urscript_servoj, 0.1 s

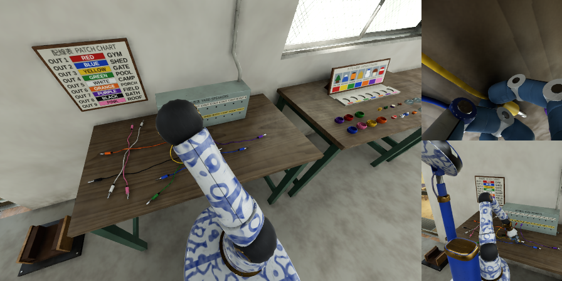R joints -35 39 -33 117 -1 20 71, 511 -26 1, 19 -32 -93, 45 -81 37, 14, tips 0 28 102, 8 1 131, -8 1 131. Torso joints 483. Base. Camera 15 128 705, 63 -19 -75, -29 -96 0
servoj([-0.6068, 0.6836, -0.5734, 2.0435, -0.0191, 0.3554, 1.2455])
rq_move(230)
set_thumb([0.000, 0.028, 0.102])
set_index([0.008, 0.001, 0.131])
set_middle([-0.008, 0.001, 0.131])
set_torso([0.483])
set_base([0.000, 0.000, 0.0000])

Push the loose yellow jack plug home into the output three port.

servoj([-0.6177, 0.6566, -0.5870, 2.0455, -0.0266, 0.3792, 1.2428])
rq_move(255)
set_index([-0.003, -0.001, 0.123])
set_middle([0.003, 0.000, 0.124])
set_base([0.000, 0.000, -0.0001])
